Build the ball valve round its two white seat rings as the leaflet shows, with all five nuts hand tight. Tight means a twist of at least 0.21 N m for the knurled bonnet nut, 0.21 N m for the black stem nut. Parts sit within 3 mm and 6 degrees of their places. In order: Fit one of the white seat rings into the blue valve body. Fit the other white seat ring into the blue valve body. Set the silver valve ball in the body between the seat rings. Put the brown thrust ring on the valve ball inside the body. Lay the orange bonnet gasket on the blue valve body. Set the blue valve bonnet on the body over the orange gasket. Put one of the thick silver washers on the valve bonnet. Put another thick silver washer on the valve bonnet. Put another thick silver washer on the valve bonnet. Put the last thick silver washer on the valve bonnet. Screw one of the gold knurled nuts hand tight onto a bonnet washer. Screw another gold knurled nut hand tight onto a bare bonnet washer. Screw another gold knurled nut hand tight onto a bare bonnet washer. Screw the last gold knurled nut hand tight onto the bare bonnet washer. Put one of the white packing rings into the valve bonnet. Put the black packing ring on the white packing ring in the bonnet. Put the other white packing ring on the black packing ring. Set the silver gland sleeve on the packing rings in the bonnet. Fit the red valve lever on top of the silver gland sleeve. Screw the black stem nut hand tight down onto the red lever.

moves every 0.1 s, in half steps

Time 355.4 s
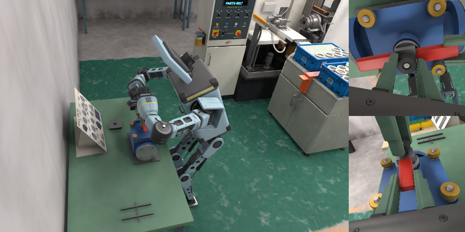C539 R472786588530526408405500469021e465782715 L477783575499600500520500598027e506741504

L500502500498608499500
L500502500498596499510
L500502500500538500509
L500502500500474500500
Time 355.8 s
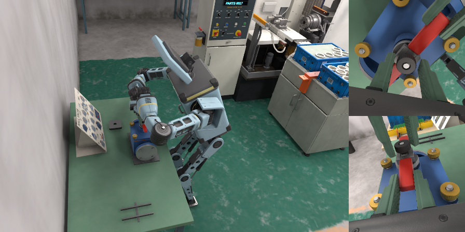C539 R472786588530526408405500469021e465782715 L477783575500600500572500570036e506743504

L500500500500430500500e503486499
L500500500500408500500
L500500500500398500500
L500500500500398500500
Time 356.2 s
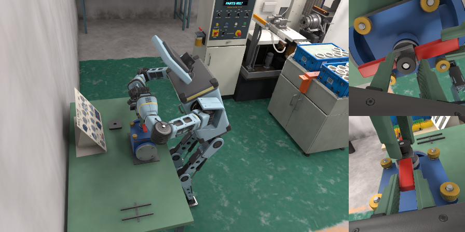C539 R472786588530526408405500469021e465782715 L477783575500600500516500599036e506740504

L500500500500398500500e502484501
L500500500502398501500
L500498500502398501500
L501498498500398500500e504482499
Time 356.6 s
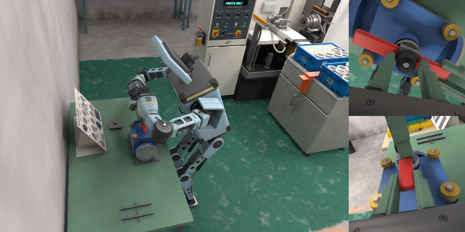C539 R472786588530526408405500469021e465782715 L477783575499600500442500581036e507738504

L500500500500398500500
L500500500502398501500
L500502500502398501500e505486497
L500500500500398500500
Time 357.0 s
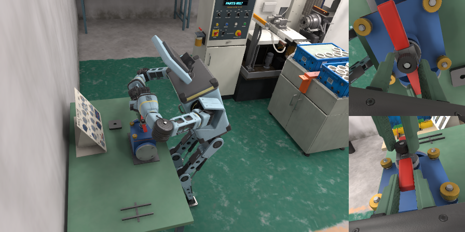C539 R472786588530526408405500469021e465782715 L477783575499600500401499517036e508734504

L500500500501398498500
L500500500503398499500
L500500500502398501500e507480498
L500500500500398500500
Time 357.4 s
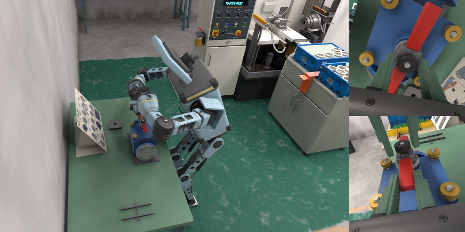C539 R472786588530526408405500469021e465782715 L477783575500600500418500442036e509731504

L500498500500398500500
L500500500502398501500
L500500500502398501500e506482502
L500500500501396498500
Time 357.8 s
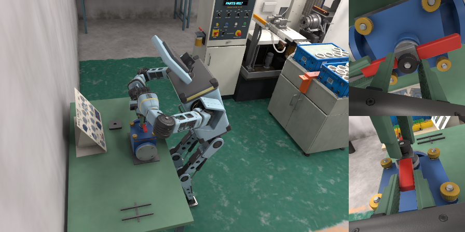C539 R472786588530526408405500469021e465782715 L477783575499600500483500402036e509728504

L500498500502396501500
L500500500502398501500e505482504
L500500500500398500500
L500500500500398500500
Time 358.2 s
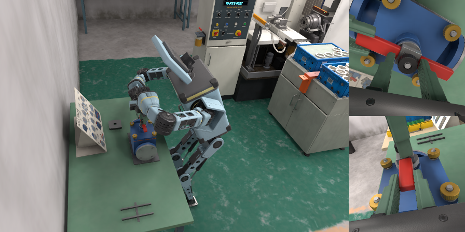C539 R472786588530526408405500469021e465782715 L477783575500600499558500418036e510724505

L500500500502398501500e508478502
L500500500502398501500
L500498500502398501500
L500500500503406499500e507480504
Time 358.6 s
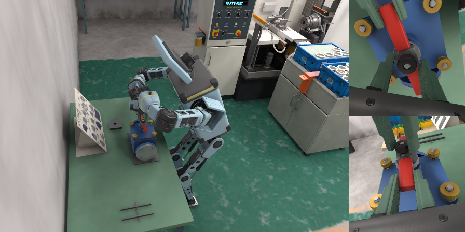C539 R472786588530526408405500469021e465782715 L477783575499600500599501483036e512720506

L500500500500442500500
L500500500500480500500
hold
hold
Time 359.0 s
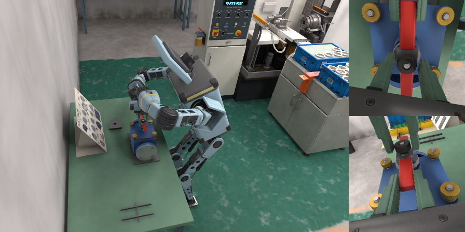C539 R472786588530526408405500469021e465782715 L477783575500600500600500509035e512717506

L500500500500524500487
L500500500500550500500
L500500500498574499500
L500500500497594501500
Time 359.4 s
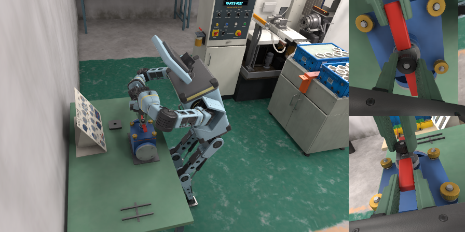C539 R472786588530526408405500469021e465782715 L477783575500600500597500475027e511720506

L500500500499602502494e494518498
L500500500500602500500
L500500500500602500500
L500500500500602500500e496514499
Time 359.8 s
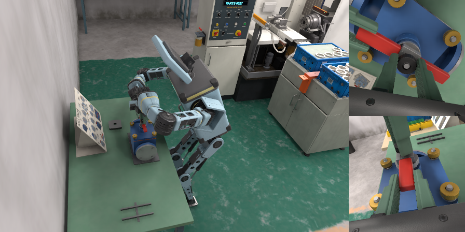C539 R472786588530526408405500469021e465782715 L477783575500600500551500414027e510725505

L500500500498602499500
L499502502497602501500
L499502502499602502500
L500502500500602500500e496514499
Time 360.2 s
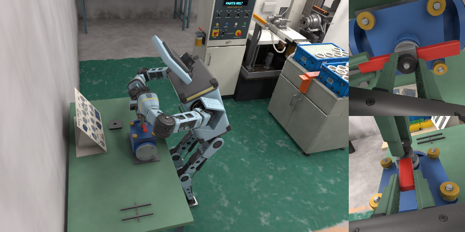C539 R472786588530526408405500469021e465782715 L477783575499600500476500403027e509729504

L500502500498602499500
L499502502498604499500
L499502502498604499500e496512499
L499502502499602502500
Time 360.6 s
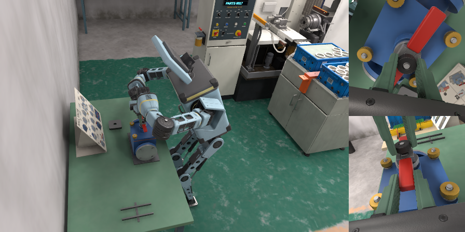C539 R472786588530526408405500469021e465782715 L477783575500600500414500449027e509732504

L499502502499602502500
L499502502499602502500
L499502502497602501500e496512501
L499502502497604501500
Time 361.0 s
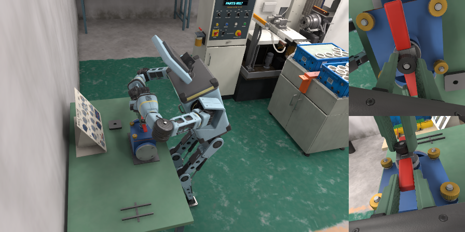C539 R472786588530526408405500469021e465782715 L477783575500600500403500524027e508735504

L499502502500604500500
L499502502500602500500e498510499
L502502501500602500500
L501502503500602500500
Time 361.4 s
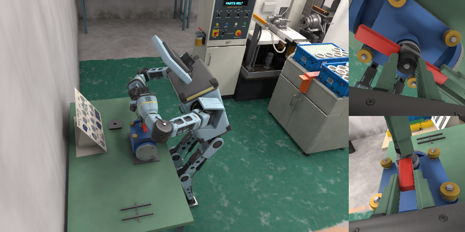C539 R472786588530526408405500469021e465782715 L477783575500600500448500586027e507738504

L501502503500602500500
L500502500500604500500e497510503
L500502500500604500500
L500502500500602500500
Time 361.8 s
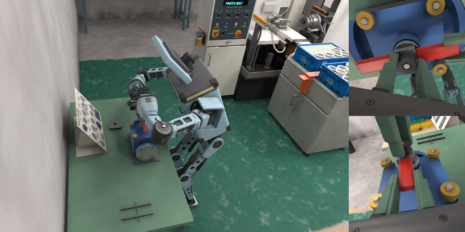C539 R472786588530526408405500469021e465782715 L477783575500600500524500597027e506741504

L502502501498602499500e497508501
L500502500497592501510
L500502500499536502509
L500502500500472500500
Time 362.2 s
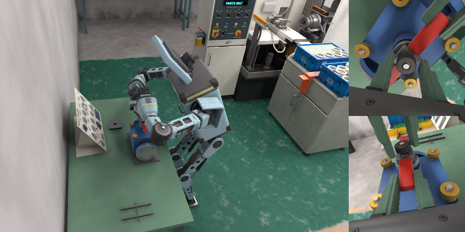C539 R472786588530526408405500469021e465782715 L477784575499600500572501569036e506743504

L500500500500430500500
L500498500500408500500e503484499
L500498500500398500500
L500500500502398501500
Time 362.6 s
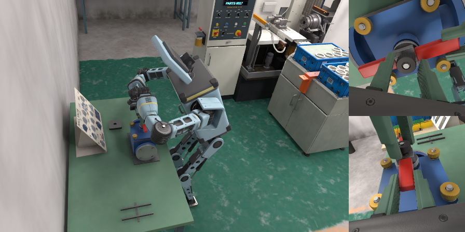C539 R472786588530526408405500469021e465782715 L477784575500600499516501599036e506740504

L500500500502398501500e505486497
L500500500500398500500
L500500500500398500500
L500502500502398501500e502490501
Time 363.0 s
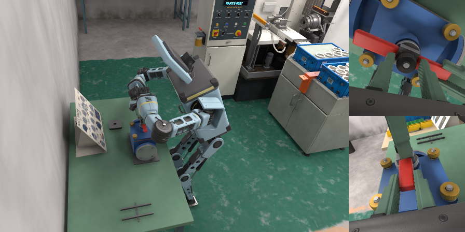C539 R472786588530526408405500469021e465782715 L477784575500600499442500582036e507738504

L500498500502398501500
L500498500502398501500e504482499
L500500500501398498500
L500500500501398498500
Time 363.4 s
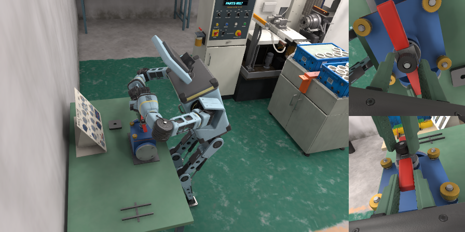C539 R472786588530526408405500469021e465782715 L477784575500600500402500517036e508735504

L500500500502398501500
L500500500502398501500e507480498
L501500498500398500500
L500500500500396500500
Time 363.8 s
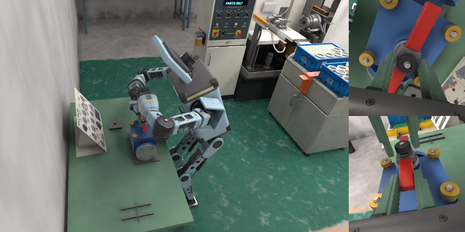C539 R472786588530526408405500469021e465782715 L477784575499600500418499443036e509731504

L500500500502398501500
L500500500502398501500e504484501
L500500500501398498500
L500500500501398498500
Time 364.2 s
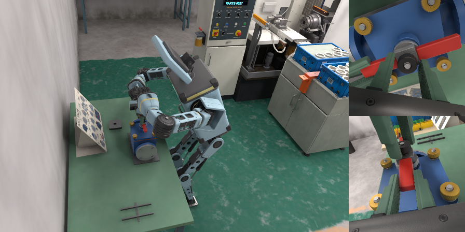C539 R472786588530526408405500469021e465782715 L477784575500600499482499402036e509728504

L500500500502398501500e506482502
L500498500502398501500
L500500500500398500500
L500500500500398500500e505478506
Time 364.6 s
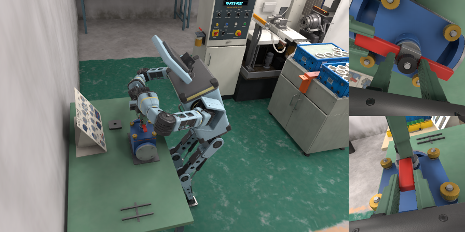C539 R472786588530526408405500469021e465782715 L477784575500600500557500418036e510725505

L500500500502398501500
L500498500502398501500
L500500500502398501500e507478504
L500500500500406500500
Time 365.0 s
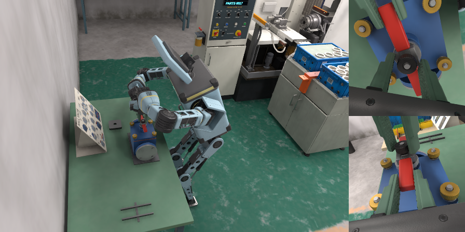C539 R472786588530526408405500469021e465782715 L477784575499600500598501482036e512720506

L502500501500442500500
L500500500500480500500
hold
L500500500500500500500
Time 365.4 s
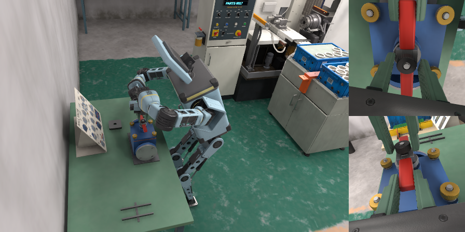C539 R472786588530526408405500469021e465782715 L477784575500600499600500508036e512718506

hold
L500500500500504500487
L500500500500524500500
L500500500500548500500
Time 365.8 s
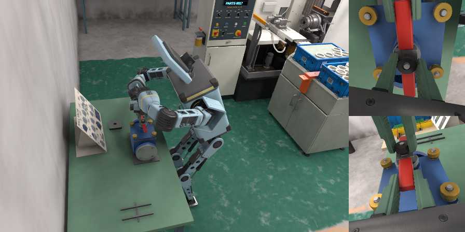C539 R472786588530526408405500469021e465782715 L477784575500600500600500495027e512719506

L500500500500574500500e497514495
L500500500500592500500
L500500500500600500494
L500500500500602500500e494518498
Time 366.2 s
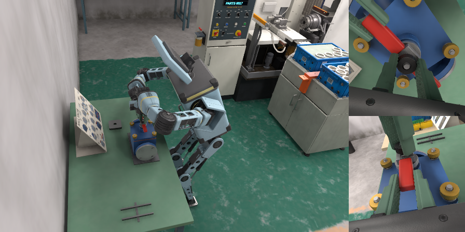C539 R472786588530526408405500469021e465782715 L477784575500600500573500432027e511723505

L500500500497602501500
L500500500497602501500
L500500500500602500500e497516497
L500500500500602500500
